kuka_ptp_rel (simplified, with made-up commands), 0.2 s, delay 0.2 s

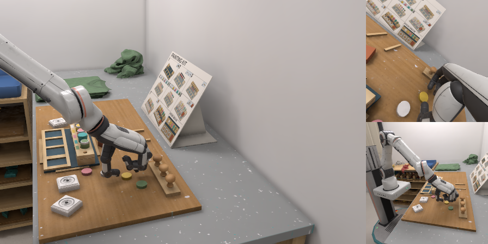R joints 15 25 98 35 35 -76, 717 -82 829, 2 1 -100, 95 31 3, 24, tips 24 35 155, 24 98 157, 9 62 105, -14 57 94, -30 55 85. Torso joints 391. Base. Camera 733 -1030 1416, 14 91 -40, 99 -14 4

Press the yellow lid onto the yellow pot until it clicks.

PTP_REL {A1 -0.09, A2 0.49, A3 0.22, A4 0.96, A5 -0.65, A6 -0.67}
GRIP(23.8)
